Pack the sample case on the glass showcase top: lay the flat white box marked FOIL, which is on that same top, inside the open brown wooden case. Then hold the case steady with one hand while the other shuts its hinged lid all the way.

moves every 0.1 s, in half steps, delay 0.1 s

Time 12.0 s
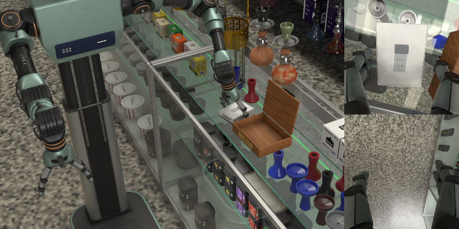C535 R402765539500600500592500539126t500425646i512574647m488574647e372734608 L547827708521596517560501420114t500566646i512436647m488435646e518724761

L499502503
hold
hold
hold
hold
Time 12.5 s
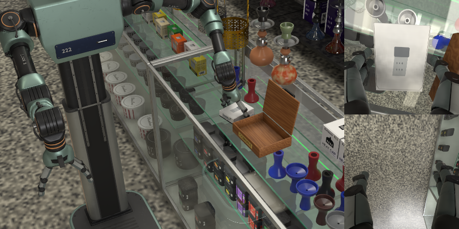C535 R402765539500600500592500539126t500425646i512574647m488574647e372734608 L547829708521597516560500420114t500566646i512436647m488435646e516726761

hold
L499498503
hold
L498496501
hold
Lt500496500i500503500m500505500
Lt500488500i500511500m500512500
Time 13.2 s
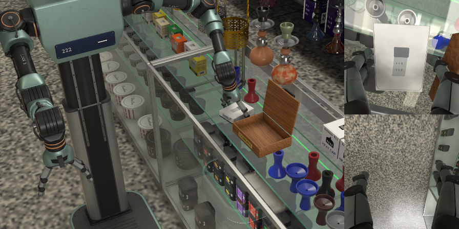C535 R402765539500600500592500539126t500425646i512574647m488574647e372734608 L547829708521596516560500420113t500566646i512436647m488435646e516726761

Lm500512500
Lt500491500i500511500m500512500
Lt500495500i500511500m500512500
Lt500496500i500511500m500511500
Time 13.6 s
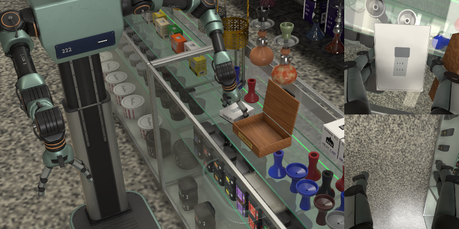C535 R402765539500600500592500539126t500425646i512574647m488574647e372734608 L547829708521597516560500420089t500554646i512447647m488448646e517726761

Lt500503500i500500499m500502500
Lt500496501i500502500m500504500
Lt500487501i500506500m500508500
Lt500484501i500511500m500510500
Lt500482499i500516499m500516499
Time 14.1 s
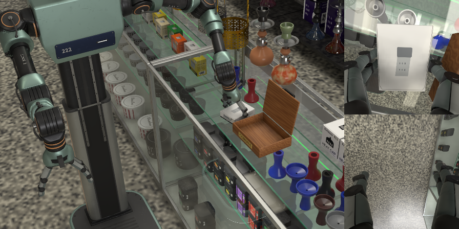C535 R402765539500600500592500539126t500425646i512574647m488574647e372734608 L547829708521596516560500420087t500556646i512451647m488452646e517726761

Lt500482499i500517499
Lt500482499m500517499
Lm500516499
Li500515499
hold
L494484496
L490470489504502499500
L487460481508506499500
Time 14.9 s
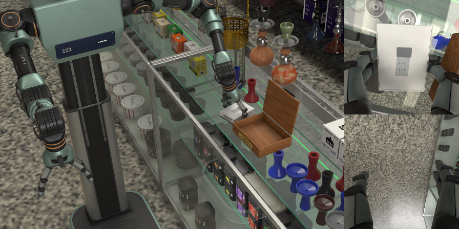C535 R402765539500600500592500539126t500425646i512574647m488574647e372734608 L547828708521597516560500420084t500553646i512452646m488453646e517725761

L486454471511508500500
L486446467513512502500
L489440462511516502500
L504444456503516503500
